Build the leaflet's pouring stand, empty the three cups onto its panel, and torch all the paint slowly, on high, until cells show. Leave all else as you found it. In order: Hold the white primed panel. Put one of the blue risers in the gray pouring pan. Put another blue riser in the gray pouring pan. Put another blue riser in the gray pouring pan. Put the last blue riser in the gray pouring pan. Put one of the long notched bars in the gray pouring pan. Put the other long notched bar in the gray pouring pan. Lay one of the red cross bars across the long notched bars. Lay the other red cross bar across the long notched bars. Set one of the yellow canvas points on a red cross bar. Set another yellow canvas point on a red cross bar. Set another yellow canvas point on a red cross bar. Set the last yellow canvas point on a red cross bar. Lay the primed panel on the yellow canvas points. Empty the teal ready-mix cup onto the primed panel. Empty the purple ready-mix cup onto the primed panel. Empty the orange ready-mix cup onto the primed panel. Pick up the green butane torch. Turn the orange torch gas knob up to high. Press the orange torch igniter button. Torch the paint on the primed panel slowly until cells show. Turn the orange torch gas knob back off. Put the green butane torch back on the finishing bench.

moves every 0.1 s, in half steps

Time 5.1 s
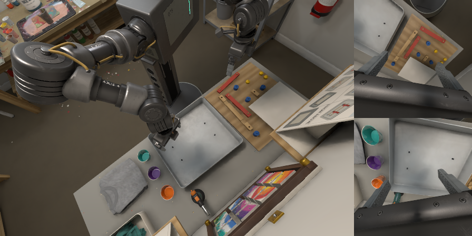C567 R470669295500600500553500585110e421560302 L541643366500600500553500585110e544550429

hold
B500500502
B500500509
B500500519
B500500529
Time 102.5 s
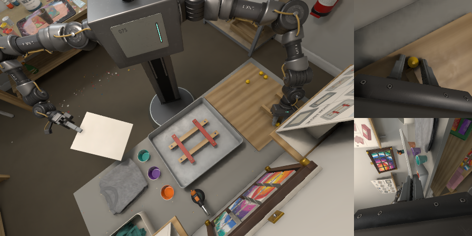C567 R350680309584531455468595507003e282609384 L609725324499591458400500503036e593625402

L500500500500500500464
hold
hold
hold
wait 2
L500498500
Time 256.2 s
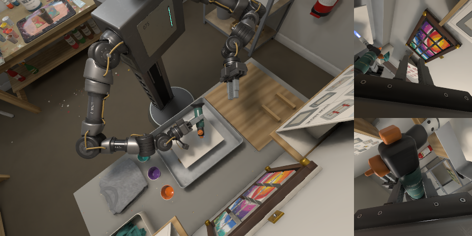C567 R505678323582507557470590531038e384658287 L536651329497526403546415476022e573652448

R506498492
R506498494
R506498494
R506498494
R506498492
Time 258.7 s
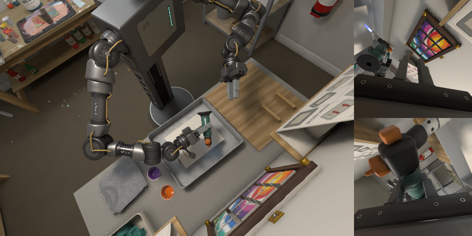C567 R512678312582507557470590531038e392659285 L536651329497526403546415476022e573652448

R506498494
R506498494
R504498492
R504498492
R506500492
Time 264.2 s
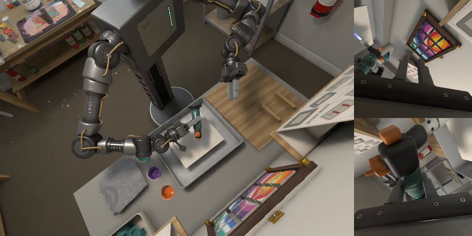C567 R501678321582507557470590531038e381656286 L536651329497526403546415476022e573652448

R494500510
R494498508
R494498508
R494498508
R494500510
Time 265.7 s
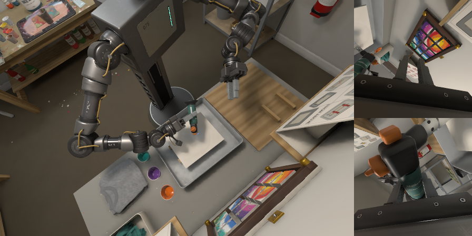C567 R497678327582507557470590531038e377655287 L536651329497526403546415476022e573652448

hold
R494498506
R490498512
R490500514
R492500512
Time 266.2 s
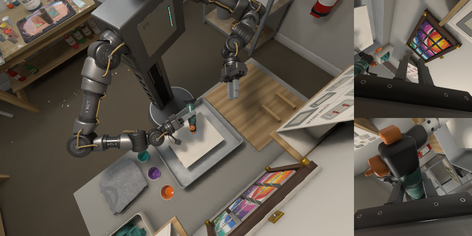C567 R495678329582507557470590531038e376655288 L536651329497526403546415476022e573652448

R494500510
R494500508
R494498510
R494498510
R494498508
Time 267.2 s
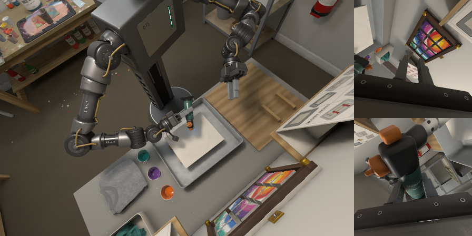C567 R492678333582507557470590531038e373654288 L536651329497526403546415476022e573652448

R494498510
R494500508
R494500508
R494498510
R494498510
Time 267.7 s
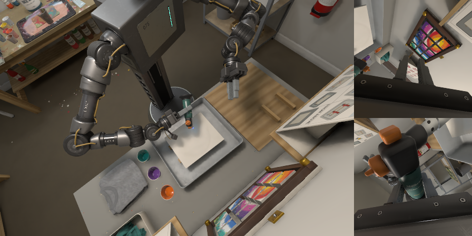C567 R491678336582507557470590531038e372654289 L536651329497526403546415476022e573652448

R494500508
R494500508
R494498508
R494498508
R494498510
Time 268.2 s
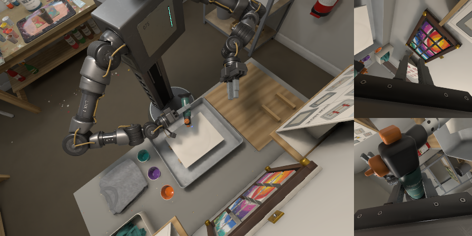C567 R489678338582507557470590531038e371654289 L536651329497526403546415476022e573652448

R494498510
R494500508
R494500508
R494498508
R494498508
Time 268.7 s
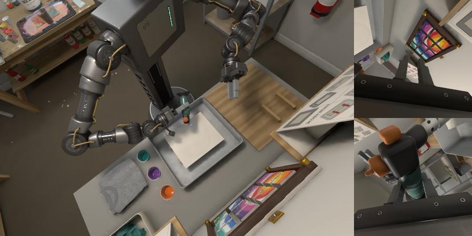C567 R487678340582507557470590531038e370654290 L536651329497526403546415476022e573652448

R494500508
R494500510
R494498510
R494498508
R494498508
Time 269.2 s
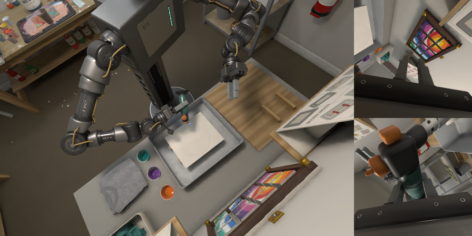C567 R486678342582508557470590531038e369653290 L536651329497526403546415476022e573652448

R494500508
R494500510
R494500510
R494498508
R494498508
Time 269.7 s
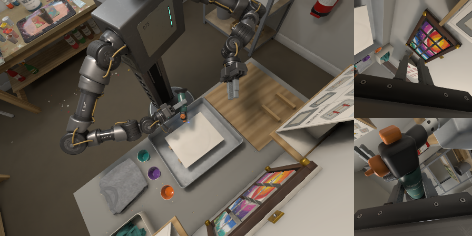C567 R484678344582507557470590531038e368653291 L536651329497526403546415476022e573652448

R494498508
R494500510
R494500510
R494500510
R494498508
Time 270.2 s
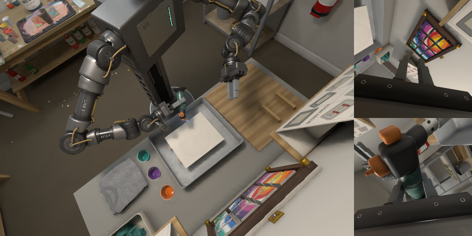C567 R483678346582507557470590531038e367653291 L536651329497526403546415476022e573652448

R494498508
R494498508
R494500508
R492500508
R486500508
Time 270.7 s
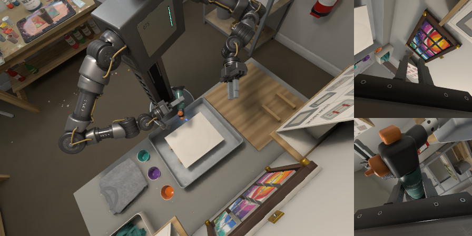C567 R481678348582507557470590531038e366653291 L536651329497526403546415476022e573652448

R480498506
R484498502
hold
hold
hold
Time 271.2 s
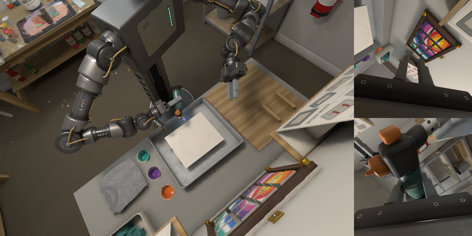C567 R478678349582507557470590531038e364651292 L536651329497526403546415476022e573652448

R496498494
R492498486
R496500486
R502500490
R506500492
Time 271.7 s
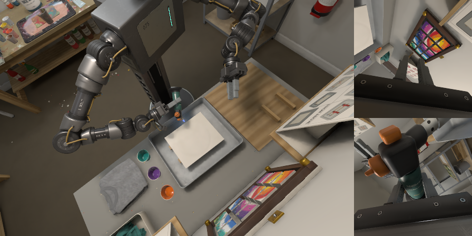C567 R478678347582507557470590531038e363649291 L536651329497526403546415476022e573652448

R508500492
R506498494
R504498494
R504500492
R506500492
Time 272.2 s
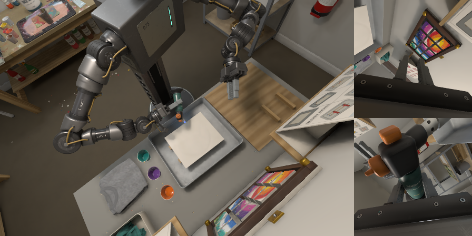C567 R479678344582507557470590531038e364649291 L536651329497526403546415476022e573652448

R508498492
R506498492
R506500492
R506500492
R506498492
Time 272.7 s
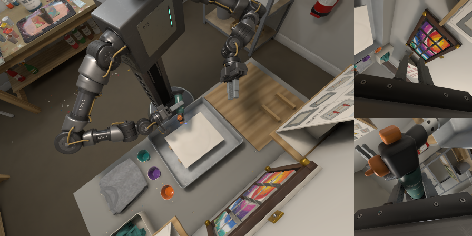C567 R481678342582507557470590531038e365650290 L536651329497526403546415476022e573652448

R504498492
R506498492
R506500492
R506500494
R506498494
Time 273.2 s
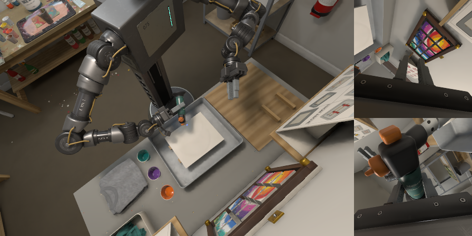C567 R482678340582507557470590531038e366650290 L536651329497526403546415476022e573652448

R506498492
R506500492
R506500494
R506498494
R504498492
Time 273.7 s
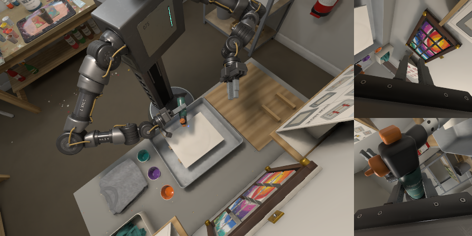C567 R484678338582507557470590531038e367651290 L536651329497526403546415476022e573652448

R504500492
R506500492
R506498492
R506498492
R506498492e506496496
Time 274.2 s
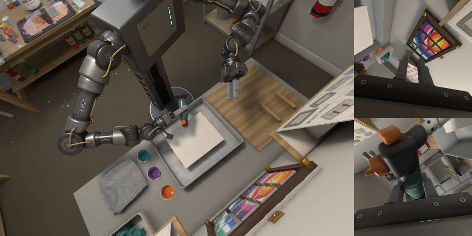C567 R486678336582507557470590531038e368651289 L536651329497526403546415476022e573652448

R506500492e506498496
R506500492e506498496
R506498494
R506498492
R504500492
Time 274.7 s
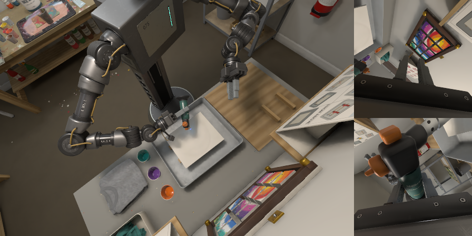C567 R487678334582507557470590531038e369651289 L536651329497526403546415476022e573652448

R504498492
R506498494
R506498494
R506500492
R506500492
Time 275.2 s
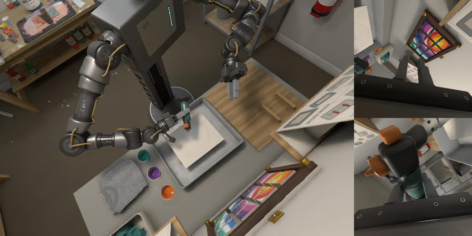C567 R489678331582507557470590531038e370651288 L536651329497526403546415476022e573652448

R506500492
R506498494
R506498494
R506498492
R506498492
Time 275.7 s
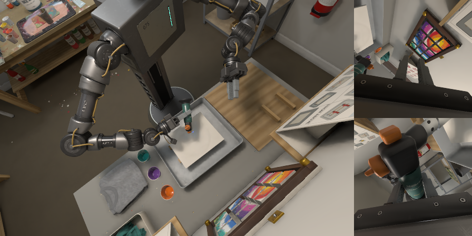C567 R490678329582507557470590531038e372652288 L536651329497526403546415476022e573652448

R506498492
R504500492
R504500492
R506500494
R506498494
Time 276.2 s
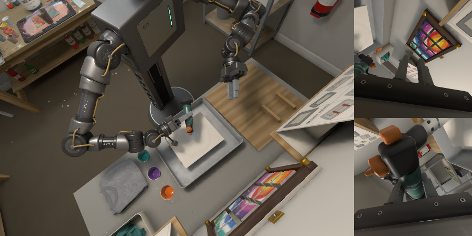C567 R492678327582507557470590531038e373652288 L536651329497526403546415476022e573652448

R506498492
R506498492
R506500492
R506500492
R506498494
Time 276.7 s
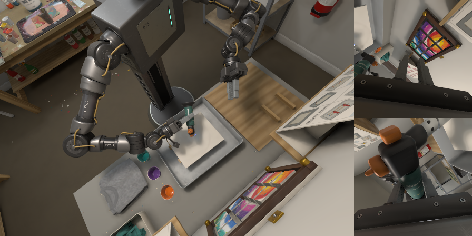C567 R493678325582507557470590531038e374653287 L536651329497526403546415476022e573652448

R504498494
R502500496
hold
hold
hold
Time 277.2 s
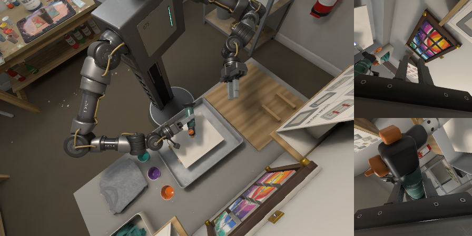C567 R494678324582507557470590531038e375653287 L536651329497526403546415476022e573652448

R504498494
R510498488
R510498488
R508498490
R506498492
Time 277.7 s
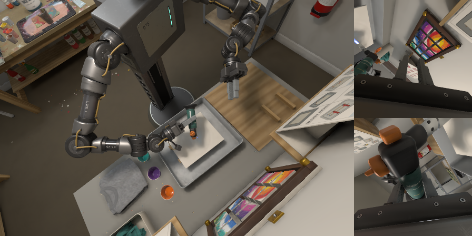C567 R496678322582507557470590531038e376653287 L537651329497526403546415476022e573652448

R504498492
R504500492
R506500492
R508500492
R506498494
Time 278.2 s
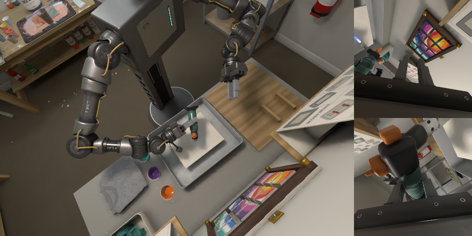C567 R497678319582507557470590531038e378654286 L536651329497526403546415476022e573652448

R506498494
R506498492
R506498492
R504498492
R504498492
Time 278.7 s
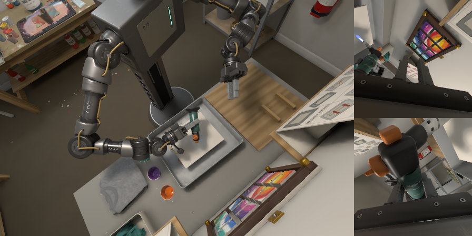C567 R499678317582507557470590531038e379654286 L536651329497526403546415476022e573652448

R506500492
R506500494
R506500494
R506498492
R506498492
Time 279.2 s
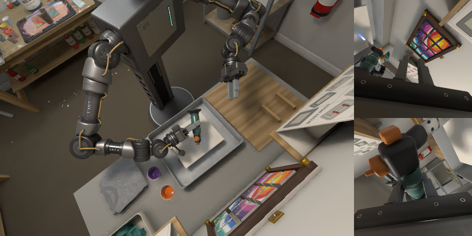C567 R500678316582507557470590531038e381654286 L536651329497526403546415476022e573652448

R506498492
R506498492
R506498492
R506500494
R504500494
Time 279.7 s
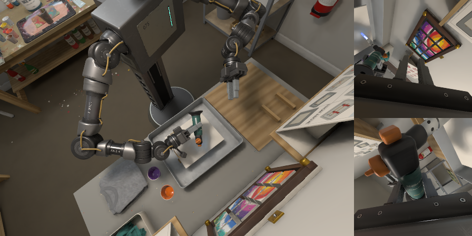C567 R502678313582507557470590531038e382655285 L536651329497526403546415476022e573652448

R504500492
R506498492
R506498492
R506498494
R506498492
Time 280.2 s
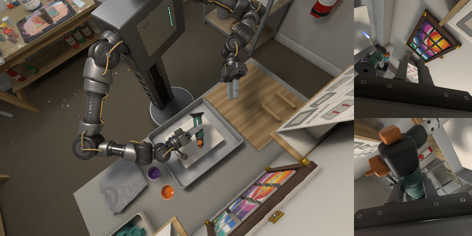C567 R503678311582507557470590531038e384655285 L536651329497526403546415476022e573652448

R506498492
R506500492
R506500494
R506500494
R504498492
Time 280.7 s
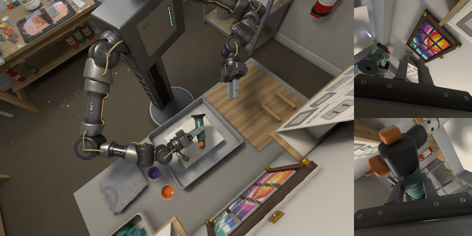C567 R505678309582507557470590531038e386656285 L536651329497526403546415476022e573652448

R504498492
R506498492
R506498494
R506498492
R506500492
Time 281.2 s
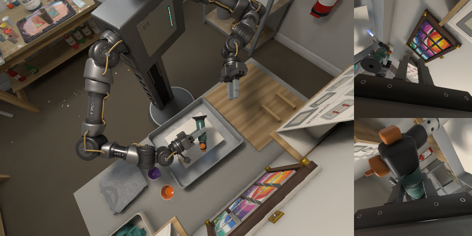C567 R506678307582507557470590531038e387656284 L536651329497526403546415476022e573652448

R506500492
R506500494
R506498494
R506498494
R504498492
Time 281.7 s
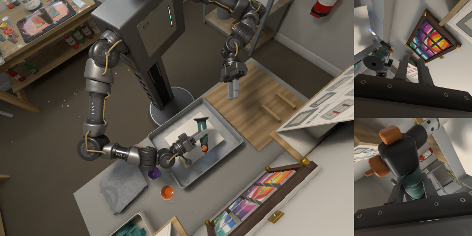C567 R508678305582507557470590531038e389656284 L536651329497526403546415476022e573652448

R504500492
R506500492
R506498492
R506498492
R504498492
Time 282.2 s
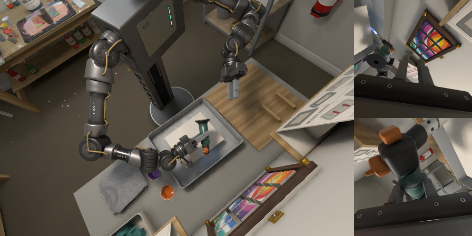C567 R510678303582507557470590531038e391656284 L536651329497526403546415476022e573652448

R500500488
R496498482
R496498486
hold
hold
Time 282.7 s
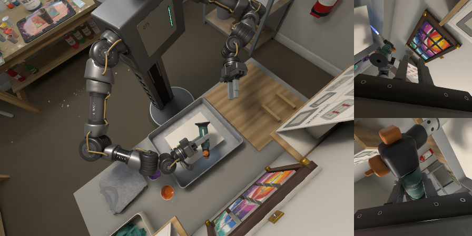C567 R509678299582507557470590531038e391655283 L536651329497526403546415476022e573652448

hold
hold
R490500500
R482500502
R484498504
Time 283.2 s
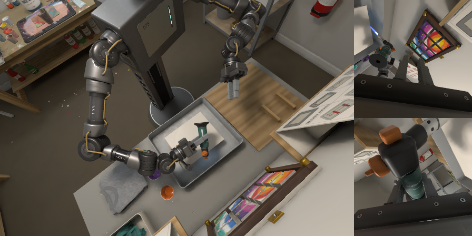C567 R508678299582507557470590531038e390655283 L537651329497526403546415476022e573652448

R490498506
R494498508
R494500510
R494498510
R494498508
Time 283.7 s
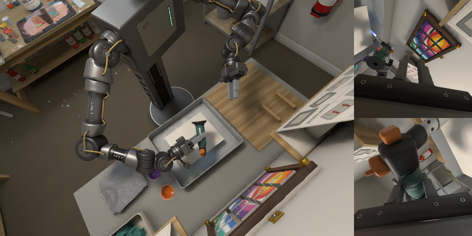C567 R506679302582508557470590531038e387655284 L537651329497526403546415476022e573652448

R494498508
R494498508
R494498508
R494500510
R494500510
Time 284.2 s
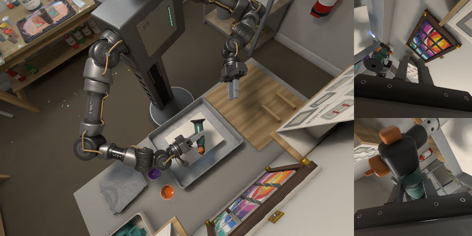C567 R504678304582507557470590531038e386654284 L536651329497526403546415476022e573652448

R494498510
R494498508
R494498508
R494498508
R494500508
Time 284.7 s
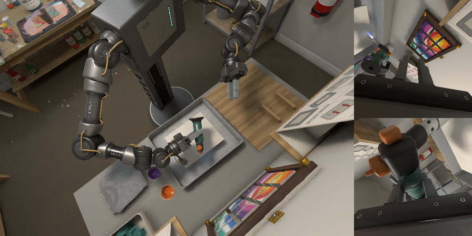C567 R503678305582507557470590531038e384654285 L536651329497526403546415476022e573652448

R494500510
R492500510
R492498510
R494498508
R494498508
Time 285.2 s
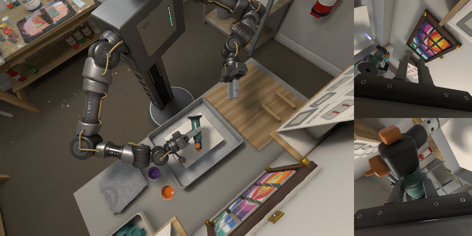C567 R501678308582507557470590531038e382654285 L536651329497526403546415476022e573652448

R494500508
R494500510
R494498510
R494498508
R494498508
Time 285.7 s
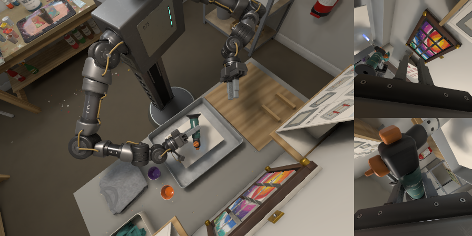C567 R499678310582507557470590531038e380653285 L536651329497526403546415476022e573652448

R494500510
R494500510
R494500508
R494498508
R494498508
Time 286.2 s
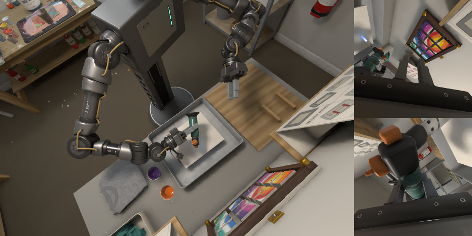C567 R498679312582508557470590531038e379653286 L536651329497526403546415476022e573652448

R494498508
R494498508
R494498510
R494498510
R494500510
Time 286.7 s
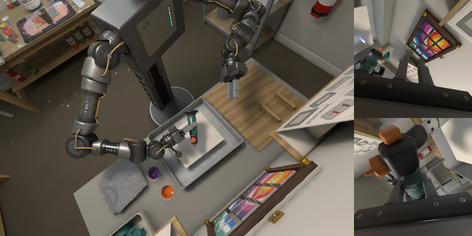C567 R496678314582507557470590531038e377653286 L536651329497526403546415476022e573652448

R494500508
R494500508
R494498508
R494498508
R494498508
